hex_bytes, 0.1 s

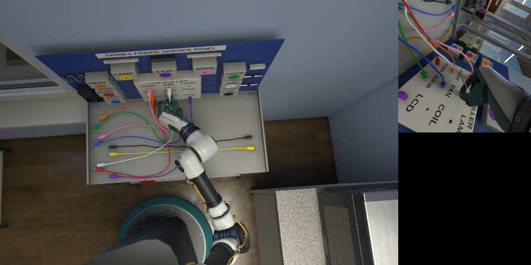R -99 1057 301, -5 30 95, -100 5 -7, 0, tips 16 41 122, 17 50 123, 6 44 73, -10 40 65, -21 40 59. Base. Camera 1270, 0 98 18, 100 0 0

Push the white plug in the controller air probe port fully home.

800800800800800800FFF8048467E68097BE7E28008007F48008008007FF8017E8800800800
